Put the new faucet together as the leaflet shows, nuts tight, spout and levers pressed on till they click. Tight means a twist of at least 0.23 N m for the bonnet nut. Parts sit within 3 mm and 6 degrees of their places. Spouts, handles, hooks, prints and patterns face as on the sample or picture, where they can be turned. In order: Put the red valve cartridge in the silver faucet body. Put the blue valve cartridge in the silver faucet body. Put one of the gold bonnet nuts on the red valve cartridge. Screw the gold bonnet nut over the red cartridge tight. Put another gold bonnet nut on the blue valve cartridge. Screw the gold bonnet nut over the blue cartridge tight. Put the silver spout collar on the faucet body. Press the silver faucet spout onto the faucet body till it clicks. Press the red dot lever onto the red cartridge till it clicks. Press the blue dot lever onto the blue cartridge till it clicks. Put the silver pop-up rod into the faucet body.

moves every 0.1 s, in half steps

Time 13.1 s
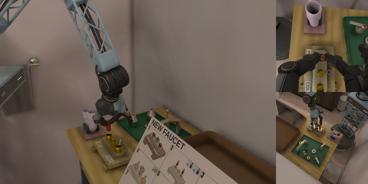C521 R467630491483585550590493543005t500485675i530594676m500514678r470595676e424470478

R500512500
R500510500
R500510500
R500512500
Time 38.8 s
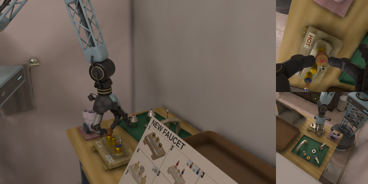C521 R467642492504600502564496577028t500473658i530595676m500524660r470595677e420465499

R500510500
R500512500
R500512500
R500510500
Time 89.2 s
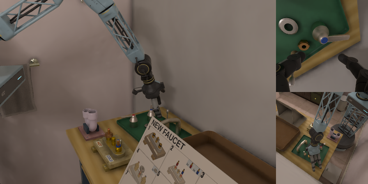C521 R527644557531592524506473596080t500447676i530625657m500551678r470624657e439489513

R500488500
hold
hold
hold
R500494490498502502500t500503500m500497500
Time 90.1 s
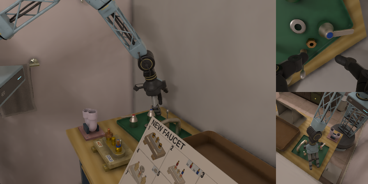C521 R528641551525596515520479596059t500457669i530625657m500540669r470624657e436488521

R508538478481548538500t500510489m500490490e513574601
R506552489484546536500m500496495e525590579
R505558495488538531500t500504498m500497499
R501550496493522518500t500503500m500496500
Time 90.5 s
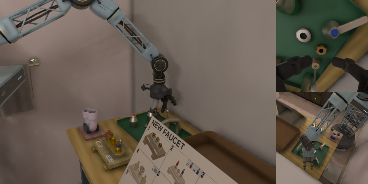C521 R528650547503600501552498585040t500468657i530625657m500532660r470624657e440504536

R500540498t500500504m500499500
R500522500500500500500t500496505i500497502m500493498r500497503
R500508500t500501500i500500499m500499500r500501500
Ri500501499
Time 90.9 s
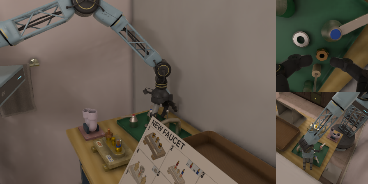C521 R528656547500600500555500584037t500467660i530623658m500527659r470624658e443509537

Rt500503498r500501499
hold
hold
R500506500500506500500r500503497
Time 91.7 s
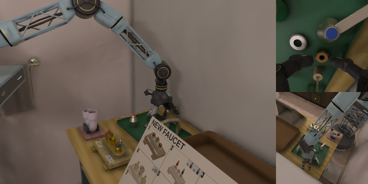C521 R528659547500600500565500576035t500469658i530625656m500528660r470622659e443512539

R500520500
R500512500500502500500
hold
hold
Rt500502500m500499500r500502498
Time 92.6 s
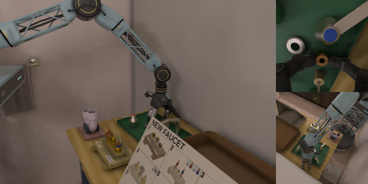C521 R528662547500600500568500573024t500475659i530625656m500523661r470621660e444514539

Rt500500498i500496504m500497497r500501499
Ri500494505m500496497r500499500
Rt500503498i500493506m500493497r500498501
Rt500504499i500494505r500498501
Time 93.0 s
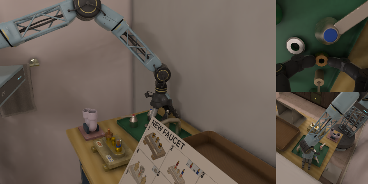C521 R528662547500600500568500573024t500474657i530619662m500522659r470615665e444514539

Ri500493505m500494499r500500499
Rr500502499
R500498500t500505498i500495503m500494498r500503498
R500488500i500494504m500493498r500503498
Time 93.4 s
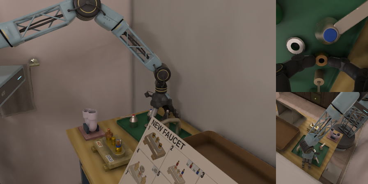C521 R528662547500600500568500573024t500474658i530612667m500522660r470615666e443514539

R500472500t500506498i500494504m500492497r500500499
R500444498i500493504r500499501
R497420493t500507497i500494503m500490496r500498501
R488398482i500495503m500489495r500494504e466424492
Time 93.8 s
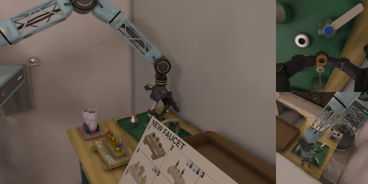C521 R528649546500600500568500573024t500475658i530604672m500522660r470612667e441506538

R479386467500498500500t500508496i500496502m500488495r500496503e459412486
R463394446i500495503
R451412424t500509496i500495503m500487494r500503498
R441442403500498502500i500495502
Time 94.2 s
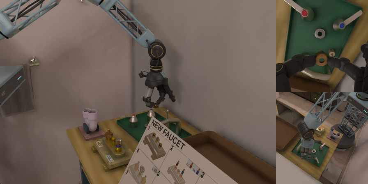C521 R520629534501600500567499574024t500475658i530599675m500522660r470609670e432487532

R435466394
R432488389498498502500i500497501r500499501
R430496389498498502500
R428500390e479460445
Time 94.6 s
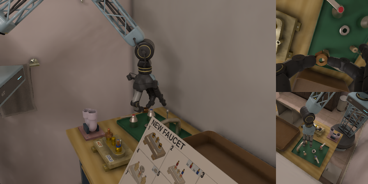C521 R506626511500600500566499575024t500475658i530595676m500522660r470607671e426474520

R429500387500496502500e479464445
R429500387e480466441
R430502389
R430504389498498500500
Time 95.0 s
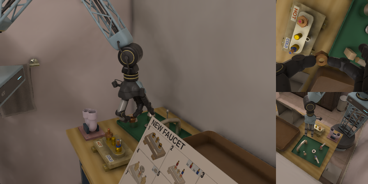C521 R491626488500600501564499576024t500475658i530595676m500522660r470606671e421467507

R433510393
R441522405
R455532425
R473536456
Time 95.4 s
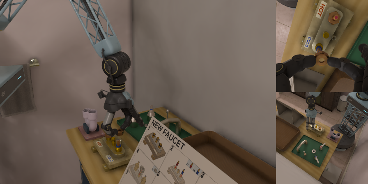C521 R481630471500600500564500577024t500475658i530595676m500522660r470606671e420465494

R489532484
R498520498
hold
hold
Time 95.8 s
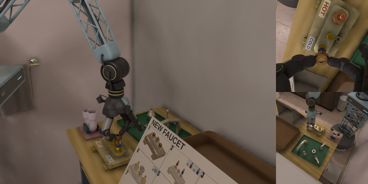C521 R479635469500600500564500577024t500475658i530595676m500522660r470606672e423467492

hold
R500500500
R500504500
R500508500502500498500
R502508502501498496500
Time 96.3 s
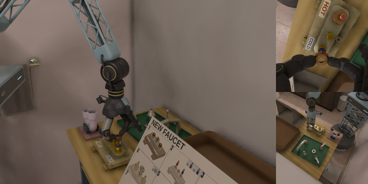C521 R479636470500600500564500577024t500475658i530595676m500522660r470606672e423467492

R502508500501500496500
R502508500501500496500
R500510500501500496500
R500510500
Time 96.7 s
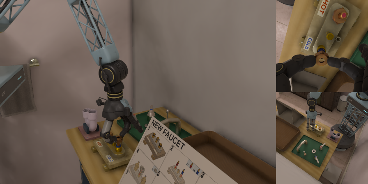C521 R480637469503600501564497577024t500475658i530595676m500522660r470606672e423468489

R500510500
R500510500
R500508500
R500508500
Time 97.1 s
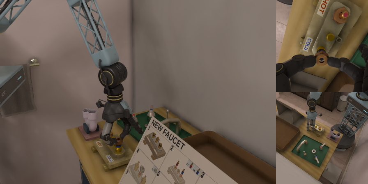C521 R480640470504600501563497577024t500475658i530595676m500522660r470606672e424469489

R500510500
R500510500
R500508500
R500506500
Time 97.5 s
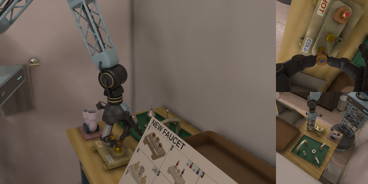C521 R480642470504600501564497577024t500475658i530595676m500522660r470606672e426470488

R500506500
R500508500
R500508500
R500508500
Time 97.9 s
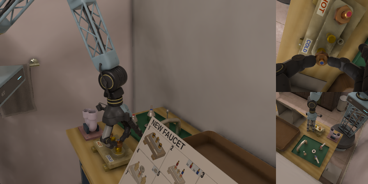C521 R480643470504600501564497577024t500475658i530595676m500522660r470606672e427471488

R500510500
R500510500
R500512500
R500512500
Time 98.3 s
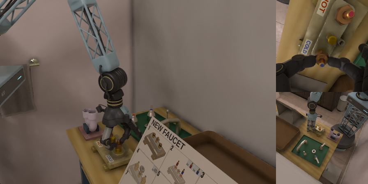C521 R479645470504600501564497577024t500475658i530595676m500522660r470606672e427472487

R500500500
hold
hold
hold
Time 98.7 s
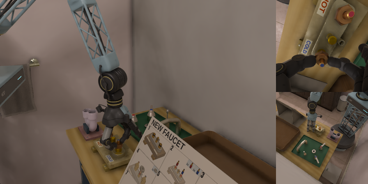C521 R479645470504600501563497577024t500475658i530595676m500522660r470606672e427472487

hold
hold
R502500500500542500500
R502500500500586500500
R502500500500606500500
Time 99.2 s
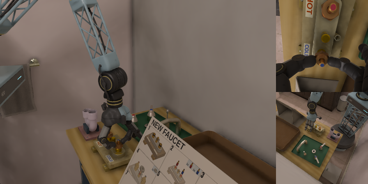C521 R479645469504600500588497548024t500475658i530595676m500522660r470606672e428473492

R502500502500608500500
R502502502500608502500e512520583
R502502502498608502500
R502502502498606500500
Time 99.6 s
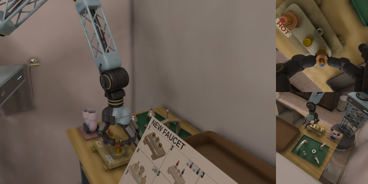C521 R479645469502600497596498474024t500475658i530595676m500522660r470606672e430476507

R502502502498600500500
R502502502500566500500
hold
R502500500500504500500
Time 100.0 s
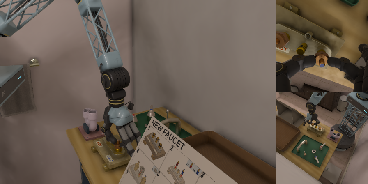C521 R479645469501600497579497439024t500475658i530595676m500522660r470606672e431479516

hold
hold
R502500500504500501500t500507497m500490496
R502498500507492503500t500503499m500496499r500501500
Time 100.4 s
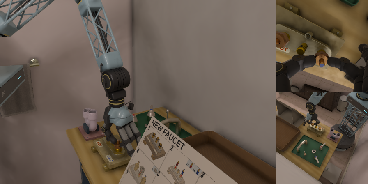C521 R480645469500600498579499439024t500475659i530595676m500521660r470606672e431480516

R502500500506456501500t500499500m500500501
R500502500502418500500m500501500e497486452
R498502500502394500500t500499500m500502500r500500501
R498500500500388500500t500499500r500498502
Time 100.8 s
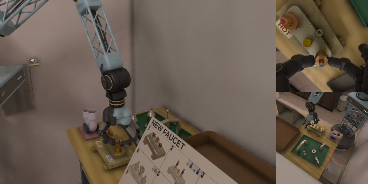C521 R480645470500600500600500492027t500473659i530595676m500523660r470607671e431477507

R500500498500386500500t500497500m500503500r500499501
R500500498500386500500t500494500i500508496m500506500r500506496e493488444
R500500500500384500500t500495499i500519490m500507500r500508494
R498500500500384500500i500520488m500504500r500514490
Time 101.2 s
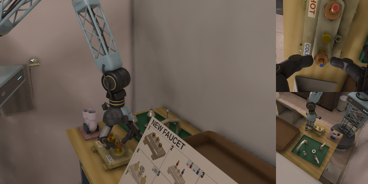C521 R479645470500600500573500568038t500468658i530607670m500529660r470609670e429474495

R498498498500384500500t500500499i500518488m500501500r500509493
R498498498502384500500t500501500i500512490m500499500r500509493
R500498500502416500500i500509493e494496460
R500498500500462500500r500505496
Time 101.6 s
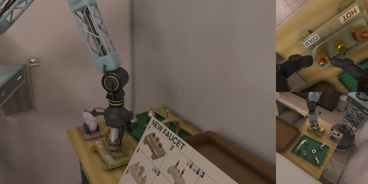C521 R479645469500600500516500599037t500468658i530622659m500529660r470615666e427472483

R500500502i500503498r500505496
Rr500505496
Rr500505496
Rr500505496
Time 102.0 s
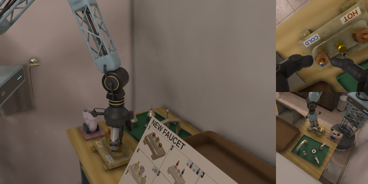C521 R479645469500600500512500599037t500469658i530625657m500529660r470620662e427472484

Rt500503500m500498500r500506495
Rt500505500m500495500
Rm500495500
Rt500504500m500495500
